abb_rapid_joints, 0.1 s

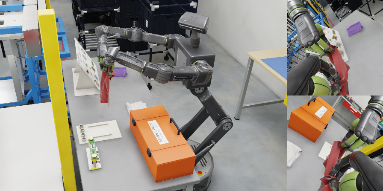R joints 100 16 -74 46 113 -87 -51, 590 -61 285, 1 0 -100, 6 100 0, 0, tips 16 43 122, 24 58 124, 6 57 124, -10 43 56, -22 42 51. L joints 106 21 -88 51 125 -80 -49, 589 74 288, 0 -1 -100, -14 99 -1, 0, tips 16 -44 122, 23 -58 125, 7 -56 124, -10 -43 56, -22 -42 51. Torso joints 419. Base. Camera 838 1737 1257, -23 -80 -55, -97 25 3
T_ROB_R: MoveAbsJ [99.6,16.1,-73.7,46.5,112.9,-87.2,-51.5], vmax, fine, tool0;
T_ROB_R: g_MoveTo 0.0;
T_ROB_R: Set_thumb [16.1,43.4,122.2];
T_ROB_R: Set_index [23.8,58.2,124.5];
T_ROB_R: Set_middle [5.8,56.8,124.1];
T_ROB_R: Set_ring [-10.4,42.6,55.8];
T_ROB_R: Set_little [-21.9,41.9,50.7];
T_ROB_L: MoveAbsJ [105.5,20.7,-88.4,51.1,125.4,-79.8,-49.0], vmax, fine, tool0;
T_ROB_L: g_MoveTo 0.0;
T_ROB_L: Set_thumb [16.3,-44.5,121.9];
T_ROB_L: Set_index [22.8,-58.3,124.5];
T_ROB_L: Set_middle [6.6,-56.3,123.8];
T_ROB_L: Set_ring [-10.0,-42.7,55.7];
T_ROB_L: Set_little [-21.7,-41.7,51.2];
Set_torso [418.9];
Set_base [0.0,0.0,0.0];

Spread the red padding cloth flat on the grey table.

T_ROB_R: Set_thumb [16.9,57.7,116.0];
T_ROB_R: Set_index [22.2,50.5,121.7];
T_ROB_R: Set_middle [5.9,49.7,120.8];
T_ROB_R: Set_ring [-10.2,42.3,56.1];
T_ROB_R: Set_little [-21.5,41.9,50.6];
T_ROB_L: Set_thumb [17.7,-58.0,115.9];
T_ROB_L: Set_index [21.6,-49.8,121.4];
T_ROB_L: Set_middle [6.0,-49.8,120.7];
T_ROB_L: Set_ring [-10.6,-42.3,55.9];
T_ROB_L: Set_little [-20.8,-41.1,51.4];
Set_base [-0.1,0.0,0.0];
